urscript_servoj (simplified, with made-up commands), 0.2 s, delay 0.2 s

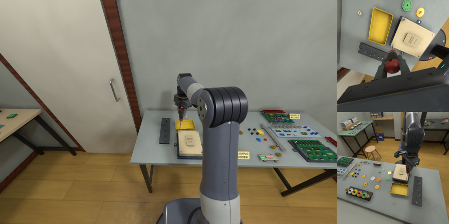R joints -9 37 61 0 82 59, 580 78 1034, 1 0 -100, -77 -64 0, 31. Torso joints 469. Base. Camera 26 155 1504, 77 1 -64, 2 -100 0
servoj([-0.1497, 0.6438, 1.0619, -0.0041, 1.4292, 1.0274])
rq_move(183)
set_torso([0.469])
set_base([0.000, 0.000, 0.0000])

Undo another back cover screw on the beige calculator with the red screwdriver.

servoj([-0.1515, 0.6400, 1.0743, -0.0055, 1.4162, 1.8246])
rq_move(204)
set_base([0.000, 0.000, 0.0001])
